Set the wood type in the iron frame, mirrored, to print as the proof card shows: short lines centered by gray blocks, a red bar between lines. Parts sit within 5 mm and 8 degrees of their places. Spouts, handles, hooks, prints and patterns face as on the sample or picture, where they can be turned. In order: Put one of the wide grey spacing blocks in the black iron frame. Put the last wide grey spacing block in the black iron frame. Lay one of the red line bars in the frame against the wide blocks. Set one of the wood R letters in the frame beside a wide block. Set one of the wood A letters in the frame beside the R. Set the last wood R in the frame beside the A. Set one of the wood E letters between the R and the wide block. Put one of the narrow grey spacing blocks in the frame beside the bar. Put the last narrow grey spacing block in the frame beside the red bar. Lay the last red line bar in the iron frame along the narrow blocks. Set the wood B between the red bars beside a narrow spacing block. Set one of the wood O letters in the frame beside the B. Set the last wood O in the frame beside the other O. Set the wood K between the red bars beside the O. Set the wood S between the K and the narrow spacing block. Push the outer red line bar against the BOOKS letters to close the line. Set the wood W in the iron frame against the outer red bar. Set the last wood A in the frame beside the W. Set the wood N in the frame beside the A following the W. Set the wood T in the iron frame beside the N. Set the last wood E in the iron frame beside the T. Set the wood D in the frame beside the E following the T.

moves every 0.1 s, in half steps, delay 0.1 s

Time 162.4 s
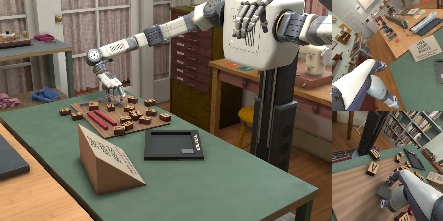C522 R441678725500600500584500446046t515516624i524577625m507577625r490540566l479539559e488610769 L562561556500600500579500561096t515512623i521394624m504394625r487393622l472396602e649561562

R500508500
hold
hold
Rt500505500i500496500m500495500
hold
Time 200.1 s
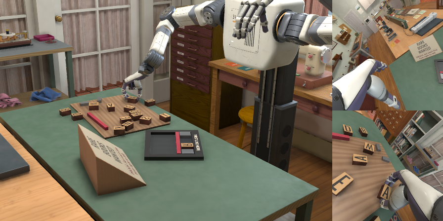C522 R461677735500600500407500536042t515518625i524575625m507575626r490540566l478539559e507595798 L562561556500600500579500561096t515512623i521394624m504394625r487393622l472396602e649561562

Rt500501500i500499500m500499500
Rt500506499i500499500m500499499r500500499l500500499
R500490500t500507499r500500497l501500497
R500478500t500508499i499497500m499496499
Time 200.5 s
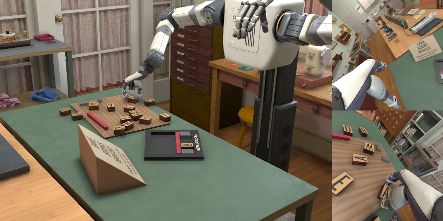C522 R461677735500600500407500536041t515518625i524574626m507574626r490540565l478539559e507595798 L562561556500600500579500561096t515512623i521394624m504394625r487393622l472396602e649561562

R500466500i499496499r500500497
R500464500r500500497l500500498
R500474500m500496499
Rr500501498l500501498
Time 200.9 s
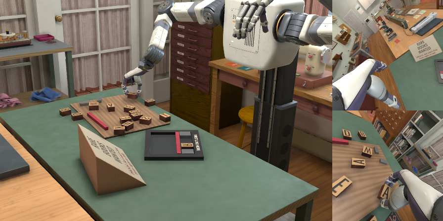C522 R461671735500600500407499536040t515519625i523574625m506574626r490540561l479539555e503585798 L562561556500600500579500561096t515512623i521394624m504394625r487393622l472396602e649561562

R500498500
hold
Rr500501499
hold
R501500499501498499500
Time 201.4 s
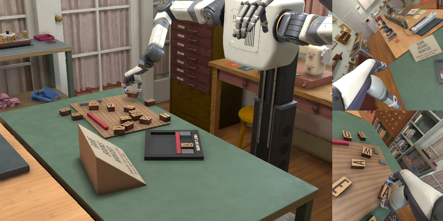C522 R461670735500600500407500536040t515519625i523574625m506574625r490541560l479540554e503584798 L562561556500600500579500561096t515512623i521394624m504394625r487393622l472396602e649561562

R506498490501490499500
R513494477500478500500
R519492461500464500500
R528494447500454500500
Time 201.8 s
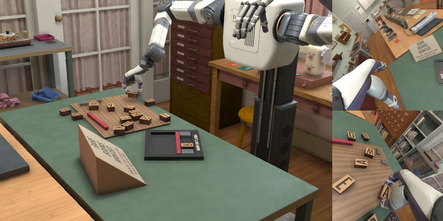C522 R462670733500600501404500530040t515519625i523574625m506574625r490541559l479540554e503584797 L562561556500600500579500561096t515512623i521394624m504394625r487393622l472396602e649561562

R535494434499444499500
R540496426499436499500
R540496423500432500500
R541498421499430501500
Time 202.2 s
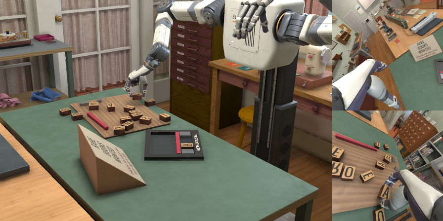C522 R469669721501600501400501494040t515519625i523574625m506574625r490541559l479540554e504586798 L562561556500600500579500561096t515512623i521394624m504394625r487393622l472396602e649561562

R540498423499430501500
R542498420499430499500
R541498421499430499500
R541498421499430499500
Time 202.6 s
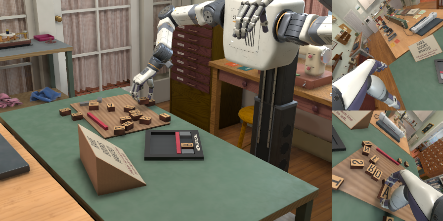C522 R477668705500600501414500449040t515519625i523574625m506574625r490541559l479540554e506595797 L562561556500600500579500561096t515512623i521394624m504394625r487393622l472396602e649561562

R540500423500430500500
R541500421500430500500
R540500423499430501500
R540500423497430500500
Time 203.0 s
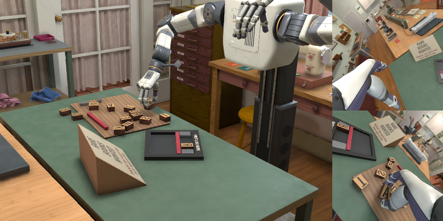C522 R485668690500600501447501415040t515519625i523574625m506574625r490541559l479540554e504605792 L562561556500600500579500561096t515512623i521394624m504394625r487393622l472396602e649561562

R541500421499430499500
R541500421500430500500
R541500421500430500500
R541500424500430500500
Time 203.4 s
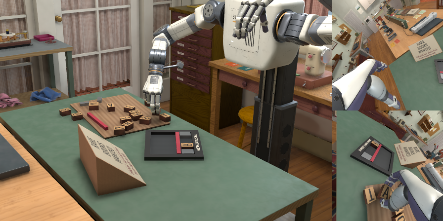C522 R494668673500600500497500400040t515519625i523574625m506574625r490541559l479540554e497618776 L562561556500600500579500561096t515512623i521394624m504394625r487393622l472396602e649561562

R542500423500430500500
R542502423500430500500
R541502421500430500500
R540504423500432500500
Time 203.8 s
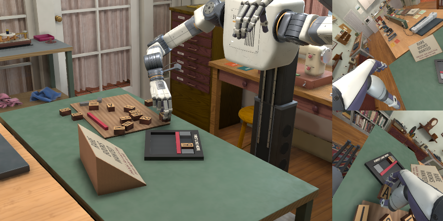C522 R501669659500600500538501407040t515519625i523574625m506574625r490541559l479540554e493624762 L562561556500600500579500561096t515512623i521394624m504394625r487393622l472396602e649561562

R541504421497432500500
R541504421499430499500
R540502423500430500500
R541502421500430500500
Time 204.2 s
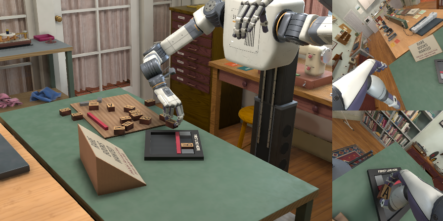C522 R509669644500600500575500434040t515519625i523574625m506574625r490541559l479540554e489628738 L562561556500600500579500561096t515512623i521394624m504394625r487393622l472396602e649561562

R541504421499432501500
R541504424499434501500
R535502434500442500500
R528502447500452500500
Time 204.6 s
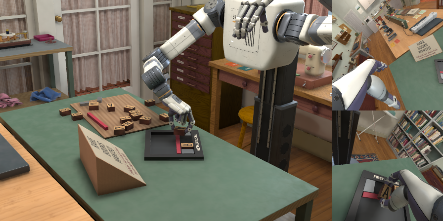C522 R517670629500600500597500475040t515519625i523574625m506574625r490541559l479540554e491627712 L562561556500600500579500561096t515512623i521394624m504394625r487393622l472396602e649561562

R519502464500466500500
R514500475499478501500
R506498487499488501500
hold
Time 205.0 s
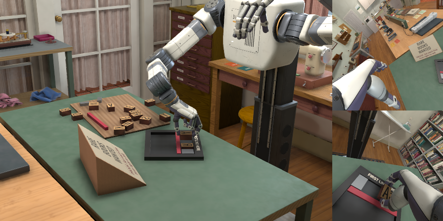C522 R521670620500600500600500501040t515519625i523574625m506574625r490541559l479540554e495624697 L562561556500600500579500561096t515512623i521394624m504394625r487393622l472396602e649561562

R500500500500500500500
hold
hold
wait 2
R500514500
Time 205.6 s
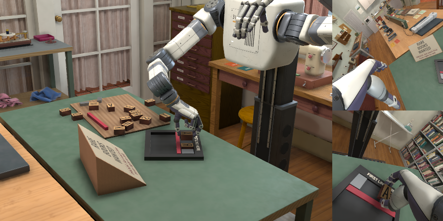C522 R522670620500600500600500503040t515519625i523574625m506574625r490541559l479540554e495624696 L562561556500600500579500561096t515512623i521394624m504394625r487393622l472396602e649561562

R501528501
R501534501
R501530499
R500520497
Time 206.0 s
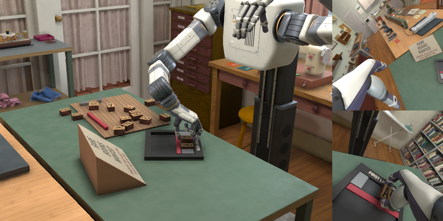C522 R522676620500600500600500503040t515519625i523574625m506574625r490541559l479540554e497625696 L562561556500600500579500561096t515512623i521394624m504394625r487393622l472396602e649561562

R500512497
R500506494
R501502493t499505499i500498500m500498499
R500500494t500502500i500499500m500499500
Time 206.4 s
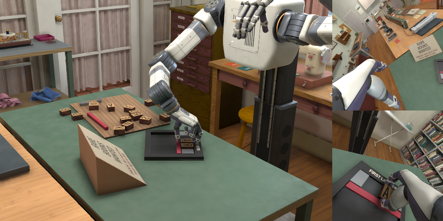C522 R522678619500600500600500503040t515519625i523574625m506574625r490541559l479540554e497626695 L562561556500600500579500561096t515512623i521394624m504394625r487393622l472396602e649561562

R500500497t500499500i500501500m500501500
Rt500497500i500503500m500503500
Rt500496500i500504500m500504500
Rt500497500
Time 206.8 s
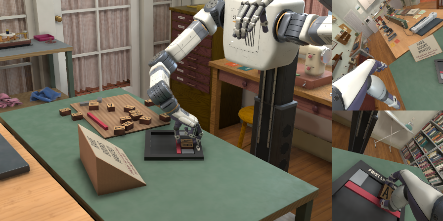C522 R522678619500600500600500503044t515517625i524576625m506576625r490541559l479540554e498626694 L562561556500600500579500561096t515512623i521394624m504394625r487393622l472396602e649561562

Rt500499500r500500502l500500502
Rl500499504
hold
Rr500500502l501499503
Rl500500502
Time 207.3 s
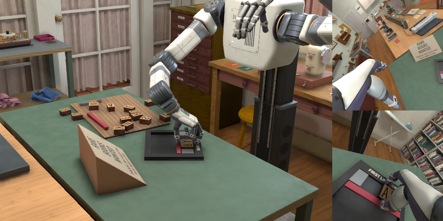C522 R522678619500600500600500503048t515515625i524578625m506578626r490541562l479539558e498626694 L562561556500600500579500561096t515512623i521394624m504394625r487393622l472396602e649561562

Rr500500502
Rr500500502l500500501
hold
Rr500500502
Rr500499501
Rr500499501
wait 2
R500494500
R500486500
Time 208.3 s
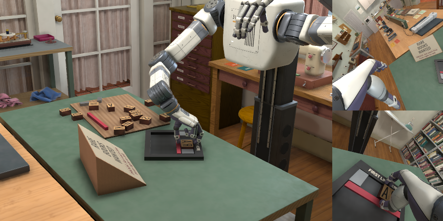C522 R522678619500600500600500503048t515515625i524578625m506578626r490540566l479539559e498626694 L562561556500600500579500561096t515512623i521394624m504394625r487393622l472396602e649561562

R500480500
R497478503t500499500i500502500m500502500
R488478513501498499500
R476478527501494499500
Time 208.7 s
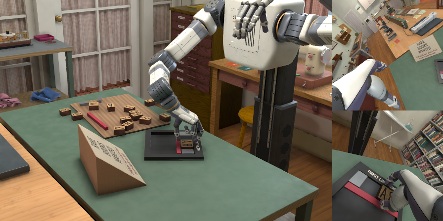C522 R522674619500600500600500503048t515515625i524578625m506578626r490540566l479539559e497625695 L562561556500600500579500561096t515512623i521394624m504394625r487393622l472396602e649561562

R462482546500488500500t500499500
R450486562500484500500
R436490577500482500500e462486557
R427492588501480499500e461482565
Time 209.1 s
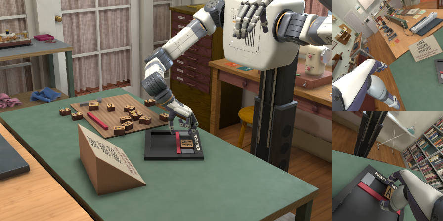C522 R515671627500600500600500510051t515514625i524580625m506580626r490540566l479539559e492624701 L562561556500600500579500561096t515512623i521394624m504394625r487393622l472396602e649561562

R425494594501478499500
R425494594500476500500
R424496591500476500500e467470567
R423496592501478501500e464458567
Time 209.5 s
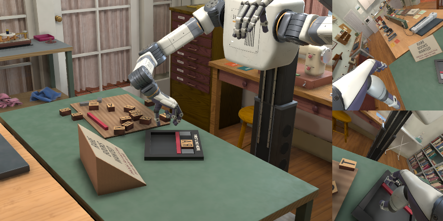C522 R501669644500600499597500524051t515514625i524580625m506580626r490540566l479539559e486620714 L562561556500600500579500561096t515512623i521394624m504394625r487393622l472396602e649561562

R423500592503478500500e467452564
R425504594503478500500e472454561
R426506592501478499500e476454557
R427508591500478500500e480456555
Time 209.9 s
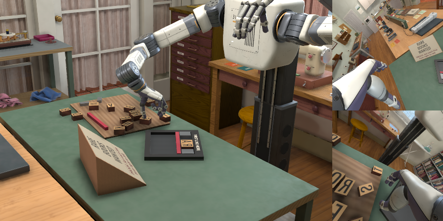C522 R486669662500600500592500539051t515514625i524580625m506580626r490540566l479539559e479612727 L562561556500600500579500561096t515512623i521394624m504394625r487393622l472396602e649561562

R436508577500482500500e488470543
R448508561501484501500e495482533
R463508545501488501500
R476504530
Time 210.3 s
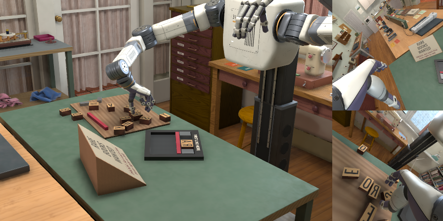C522 R473671678500600500586500550051t515514625i524580625m506580626r490540566l479539559e476605736 L562561556500600500579500561096t515512623i521394624m504394625r487393622l472396602e649561562

R488502513
R496500504500498500500
hold
hold
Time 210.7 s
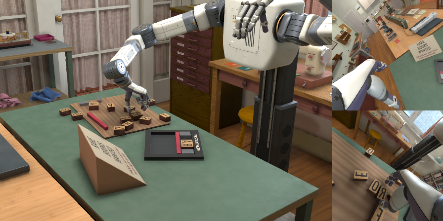C522 R470671682500600500585500553051t515514625i524580625m506580626r490540566l479539559e476605739 L562561556500600500579500561096t515512623i521394624m504394625r487393622l472396602e649561562

hold
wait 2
R500512500
R500524500
R500532500
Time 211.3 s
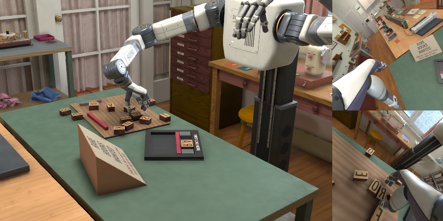C522 R470672682500600500584500554051t515514625i524580625m506580626r490540566l479539559e477606738 L562561556500600500579500561096t515512623i521394624m504394625r487393622l472396602e649561562

R500528500t500505500i500495500m500495500
R500522500
R501524501i500495500m500495500
Rt500503500i500495500m500494500
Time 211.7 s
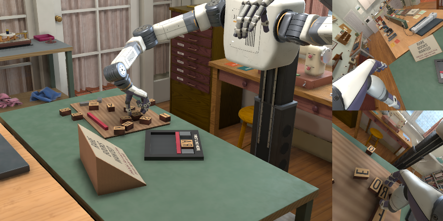C522 R470675682499600499584502553043t515518624i524576625m506576626r490540566l479539559e477606738 L563561556500600500579500561096t515512623i521394624m504394625r487393622l472396602e649561562

Rt501498500i500498500m500498500
Rt501504499
R501498501t501507499m500499499r500500497l500500497
R501488501i500498499m500498499l501500497
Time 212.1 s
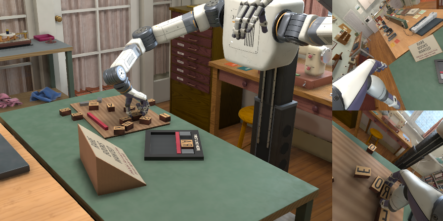C522 R470678682500600500584500554041t515518624i524574626m506574626r490540566l479539559e477608737 L562561556500600500579500561096t515512623i521394624m504394625r487393622l472396602e648561562

R500478500t500507499
R499468499m500497499r500500497l501501498
R499464499l500500498
R500472500l500500498
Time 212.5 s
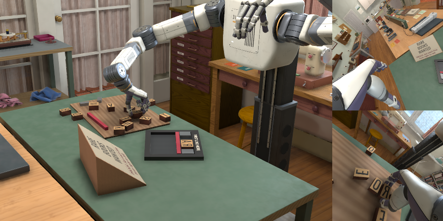C522 R470674682500600500584500554040t515520624i524575625m506575625r491540562l479539556e477606738 L562561556500600500579500561096t515512623i521394624m504394625r487393622l472396602e648561562

Rr499501498l500501498
hold
hold
R509496490500504500500
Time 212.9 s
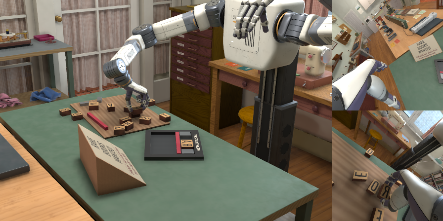C522 R470670682500600500584500554040t515520624i524575625m506575625r490541559l479541554e476605739 L562561556500600500579500561096t515512623i521394624m504394625r487393622l472396602e649561562

R523492475500508500500
R540490458500512500500
R551492446500514500500e501506472
R563494433500518500500e502508462
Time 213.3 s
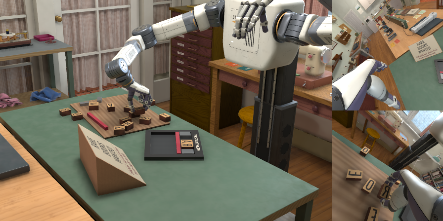C522 R474669678500600500587500550040t515520624i524575625m506575625r490541559l479541554e477606737 L562561556500600500579500561096t515512623i521394624m504394625r487393622l472396602e649561562

R569496422500520500500e504512453
R575498419500522500500
R575498419499524499500
R576498418499524499500
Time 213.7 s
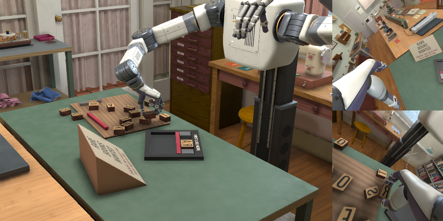C522 R487668664500600501592500538040t515520624i524575625m506575625r490541559l479541554e477608728 L562561556500600500579500561096t515512623i521394624m504394625r487393622l472396602e649561562

R576500418500522500500
R576500418500522500500e515514441
R575500419500522500500
R575500419499522499500
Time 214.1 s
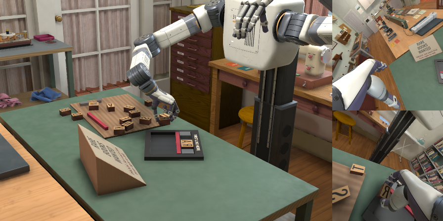C522 R504668646500600501598500521040t515520624i524575625m506575625r490541559l479541554e481613714 L562561556500600500579500561096t515512623i521394624m504394625r487393622l472396602e649561562

R572502422499522499500
R563504433499520499500
R552506445500516500500
R536510463499510501500
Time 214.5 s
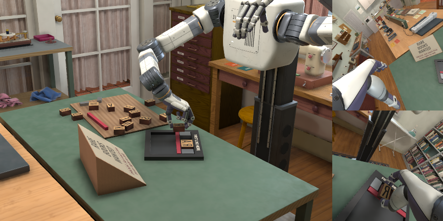C522 R516669632501600501600499509040t515520624i524575625m506575625r490541559l479541554e485615706 L562561556500600500579500561096t515512623i521394624m504394625r487393622l472396602e649561562

R523512475499506501500
R512520487
R505528494499502499500e507506495
R500532500
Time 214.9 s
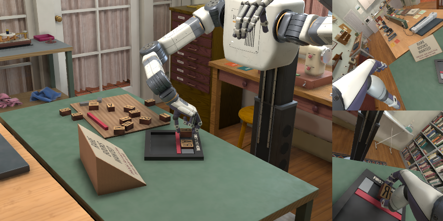C522 R521671626500600501600500503040t515520624i524575625m506575625r490541559l479541554e488617701 L562561556500600500579500561096t515512623i521394624m504394625r487393622l472396602e649561562

R499530501
R500520500
R500512497
R500506494
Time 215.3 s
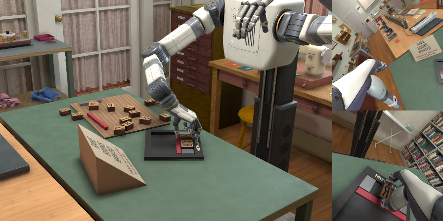C522 R521677626501600500600499503040t515520624i524575625m506575625r490541559l479541554e489619701 L562561556500600500579500561096t515512623i521394624m504394625r487393622l472396602e649561562

R501502493t499504500i500498500m500498500
R500500494t500501500i500499500m500499500
R500500497t500499500i500501500m500501500
Rt500497500i500503500m500503500
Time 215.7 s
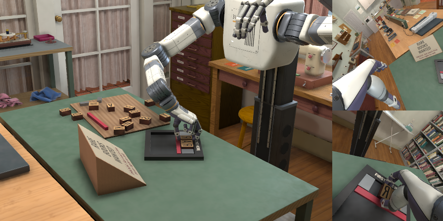C522 R521678625501600500600499503041t515519624i524575625m506575626r490541559l479541554e490619700 L562561556500600500579500561096t515512623i521394624m504394625r487393622l472396602e649561562

hold
hold
Rr500500502l500500502
Rr500498503
Rr500498503
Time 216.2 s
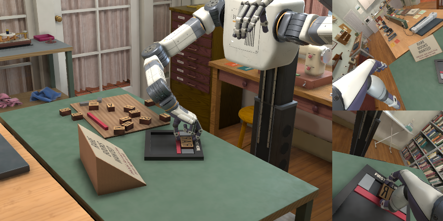C522 R521678625501600500600499503046t514516624i524578625m507578626r490541560l478541554e490619700 L562561556500600500579500561096t515512623i521394624m504394625r487393622l472396602e649561562

Rt501499500r500499503l500500502
hold
Rr500500502
Rr500500502l500500501
hold
Rr500501501
Rr500501501l500499501
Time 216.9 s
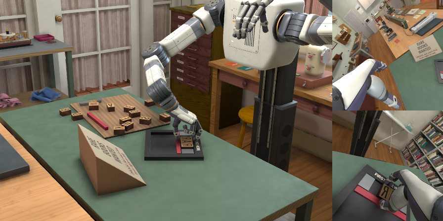C522 R521678625501600500600499503047t515516624i524578625m507578626r490540565l478541558e490619700 L562561556500600500579500561096t515512623i521394624m504394625r487393622l472396602e649561562

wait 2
R500494500l501500501
R500486500l501500501
R500480500
R497478500t500498500i500502500m500502500l500499501
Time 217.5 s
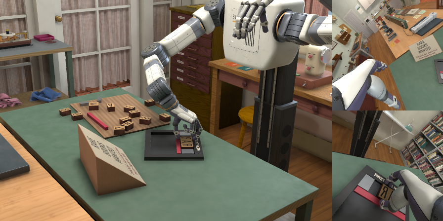C522 R521676625500600500600500503047t515516624i524578625m507578626r490540566l479540559e490619700 L562561556500600500579500561096t515512623i521394624m504394625r487393622l472396602e649561562

R488476508500496500500
R473478519500490500500
R454484534500486500500
R439486545500482500500
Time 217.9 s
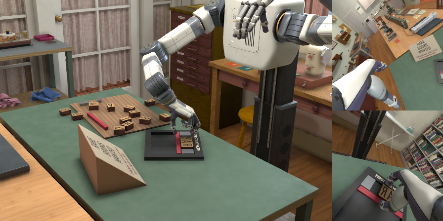C522 R518672627500600500600500507051t515514624i524580625m507580626r490540566l478539560e488617701 L562561556500600500579500561096t515512623i521394624m504394625r487393622l472396602e649561562

R424488555500478500500
R414490560501474501500e474474533
R409494563501472501500e475472534
R410496565500472500500e478474531
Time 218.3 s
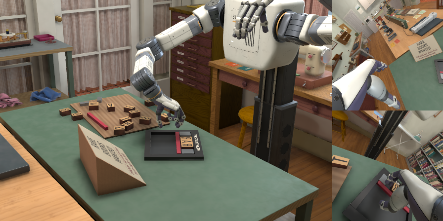C522 R503669638500600500597500522051t515514624i524580625m507580626r490540566l478539560e483613708 L562561556500600500579500561096t515512623i521394624m504394625r487393622l472396602e649561562

R410498565500472500500
R408498568501472501500
R408500568501472501500
R409502566501472501500
